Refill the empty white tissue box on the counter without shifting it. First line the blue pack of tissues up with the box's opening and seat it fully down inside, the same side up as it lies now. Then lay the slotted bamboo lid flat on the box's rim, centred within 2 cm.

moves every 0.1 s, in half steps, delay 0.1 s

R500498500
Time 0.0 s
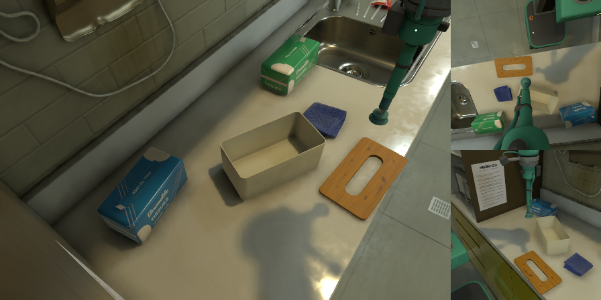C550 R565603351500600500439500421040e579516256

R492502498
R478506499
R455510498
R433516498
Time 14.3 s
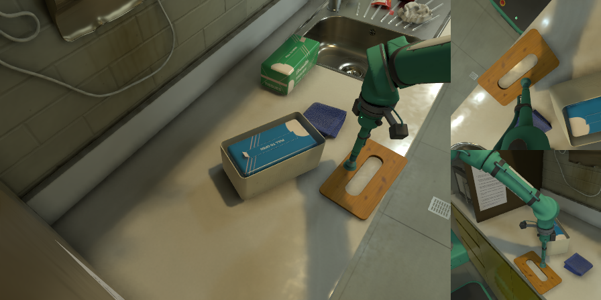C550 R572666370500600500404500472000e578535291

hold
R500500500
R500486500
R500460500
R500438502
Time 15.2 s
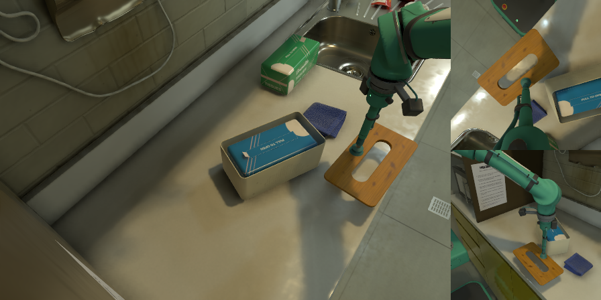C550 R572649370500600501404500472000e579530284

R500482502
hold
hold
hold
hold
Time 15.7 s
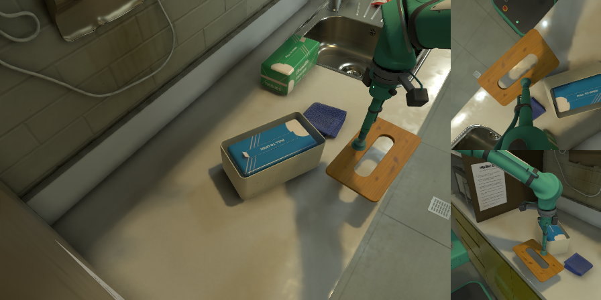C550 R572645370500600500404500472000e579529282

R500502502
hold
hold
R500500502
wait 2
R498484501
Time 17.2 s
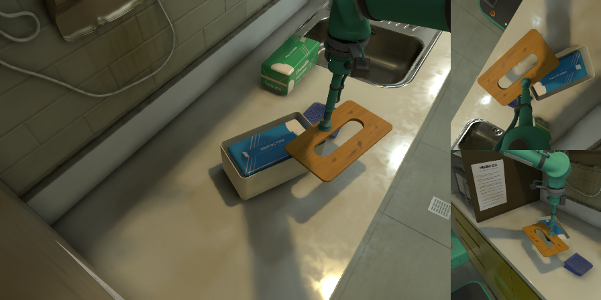C550 R548633375501600499401501488000e571530285

R400500523501518502500
R402498524502518500500
R407502521502518500500
R426518517500514502500
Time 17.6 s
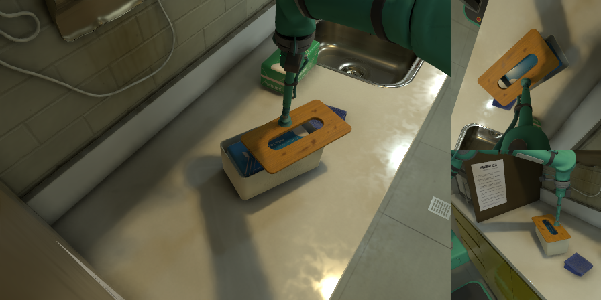C550 R527633380501600500400501503000e561537292

R452532511500510502500
R478532507
R493524503
R500518502
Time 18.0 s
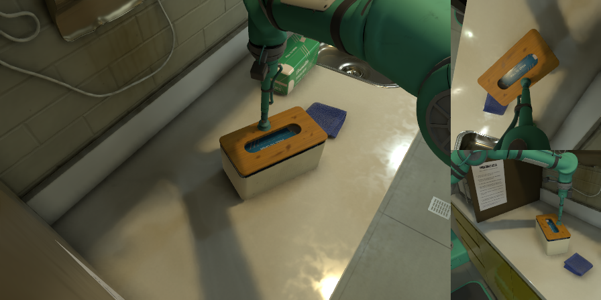C550 R518640382500600500400500509000e555543297

R500514500
hold
R500502502
hold
hold
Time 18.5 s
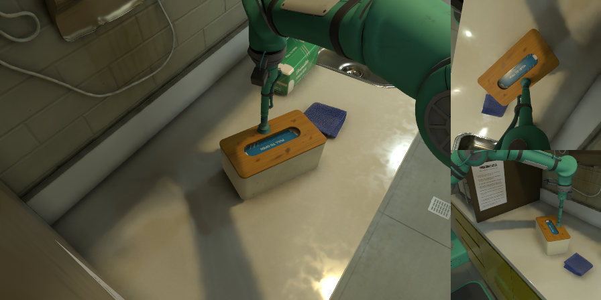C550 R518642382500600500400500509000e555543297

R500500500500500500530
R500496500
R500484502
R502468500
R507446489
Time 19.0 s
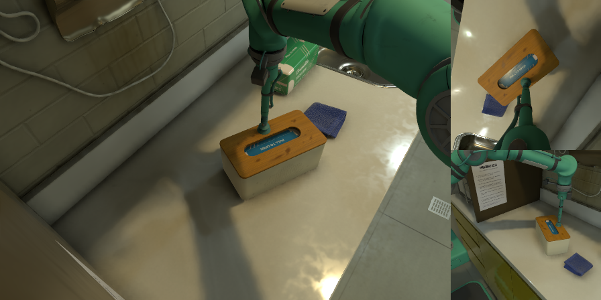C550 R518641382500600500400500509040e555543296

R510428474
R520428451
R530436433
R533446430
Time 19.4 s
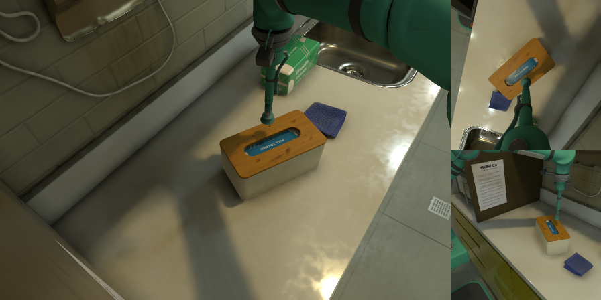C550 R520628377500600500400500509040e558536290

R530456435
R522470452
R513480470
R505492487
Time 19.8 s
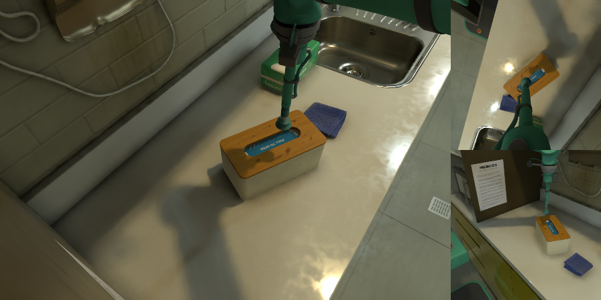C550 R526618364500600501400500509040e564526276

hold
R500500498
hold
hold
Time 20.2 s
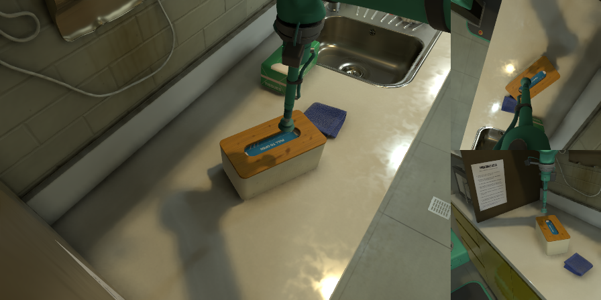C550 R527617362500600500400500509040e564526275

hold
hold
hold
hold
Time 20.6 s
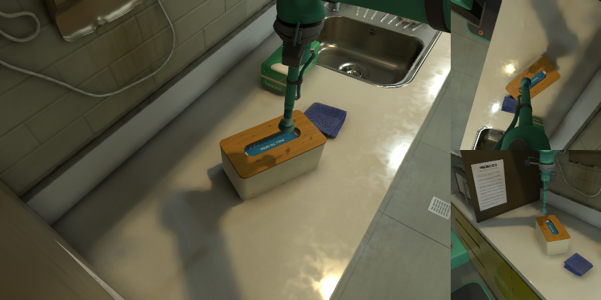C550 R527617362500600500400500509040e564526275

hold
hold
hold
hold
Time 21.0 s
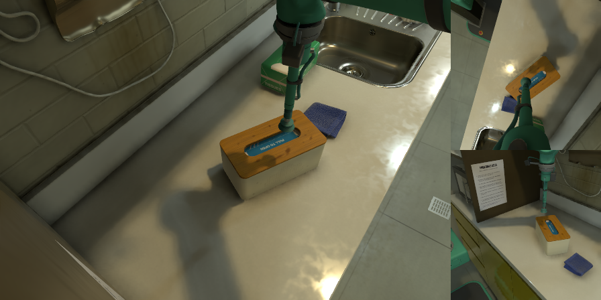C550 R527617362500600500400500509040e564526275

done
